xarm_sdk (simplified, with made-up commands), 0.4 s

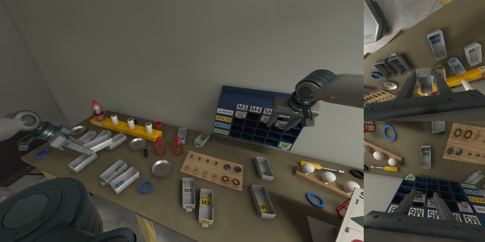R 785 48 262, 48 15 -87, -30 95 0, 60. L 230 727 130, 49 -3 -87, 7 100 0, 51. Base. Head 38 34. Camera 122 58 631, 65 52 -56, 62 -78 0
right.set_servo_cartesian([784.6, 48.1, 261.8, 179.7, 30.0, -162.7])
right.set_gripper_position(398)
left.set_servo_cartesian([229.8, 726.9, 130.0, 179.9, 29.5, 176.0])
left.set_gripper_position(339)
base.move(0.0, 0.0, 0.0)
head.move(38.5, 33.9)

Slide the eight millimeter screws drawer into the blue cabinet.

right.set_servo_cartesian([806.5, 56.4, 260.7, 180.0, 30.4, -162.5])
right.set_gripper_position(452)
left.set_servo_cartesian([324.3, 686.2, 156.3, 179.7, 30.1, 133.3])
left.set_gripper_position(267)
